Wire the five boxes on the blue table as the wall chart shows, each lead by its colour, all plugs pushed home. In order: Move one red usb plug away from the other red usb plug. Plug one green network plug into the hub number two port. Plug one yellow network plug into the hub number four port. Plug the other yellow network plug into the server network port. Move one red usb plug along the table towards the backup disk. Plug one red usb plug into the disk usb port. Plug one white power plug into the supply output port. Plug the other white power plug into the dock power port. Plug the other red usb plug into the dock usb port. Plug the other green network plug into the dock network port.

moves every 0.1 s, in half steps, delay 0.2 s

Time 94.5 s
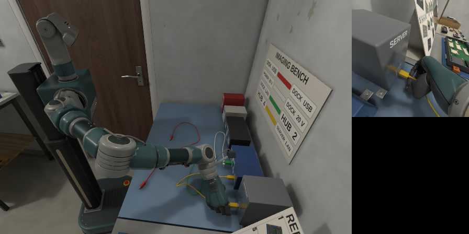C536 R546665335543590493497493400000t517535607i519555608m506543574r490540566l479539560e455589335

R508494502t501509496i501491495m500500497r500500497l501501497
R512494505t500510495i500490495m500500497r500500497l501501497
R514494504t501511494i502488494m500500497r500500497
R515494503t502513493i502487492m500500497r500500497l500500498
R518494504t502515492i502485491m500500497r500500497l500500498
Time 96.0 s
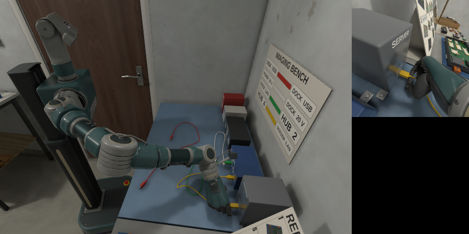C536 R546666334543590492496493400000t517538605i519553607m506544563r490542557l478542551e456590336

R505496504
R506494506
R508494507
R510494506
R515494506
R516494505
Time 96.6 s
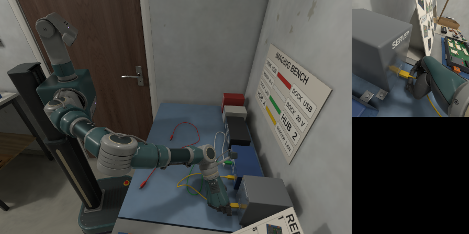C536 R546665334543590492496493400000t517538605i519553607m506544563r490542556l478542551e456590336

R515494503
R520494503
R522494502
R501500502500500500500
hold
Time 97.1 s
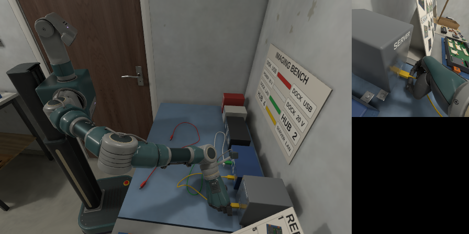C536 R547665334542590492495493400000t517538605i519553607m506544563r490542556l478542551e457590337

hold
hold
R504498503
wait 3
R501498502r500501499
R496498502t502511494i502489494m500500501r500500501l500500501
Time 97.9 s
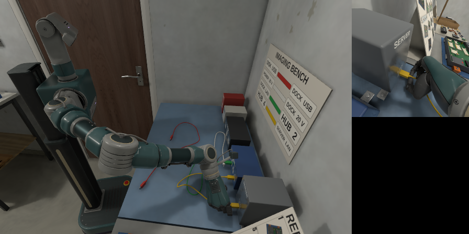C536 R547665334542590492495493400000t517538605i519553607m506544563r490542556l478542551e457590337

Rt501501498i500501498m500499505r500500504l501499503
Rt500492501i498511500m500499509r500498508l501498507
R495494503t500490502i498513501m500501508r500499505
R490484503t500490503i498512502m500500506
R480456504t500496501i499504501r500500502l500500502
